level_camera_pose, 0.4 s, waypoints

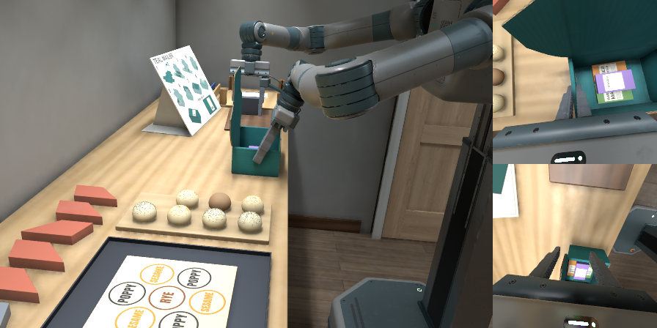R 22 371 1389, -2 97 -26, 100 0 -8, 74. L 58 433 1129, -41 91 3, 8 0 100, 9. Base. Camera 489, 2 37 93, 100 -5 0
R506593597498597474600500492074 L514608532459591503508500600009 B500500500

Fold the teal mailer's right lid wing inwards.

R509593598498597474600500492074 L514612532460591503508500600000
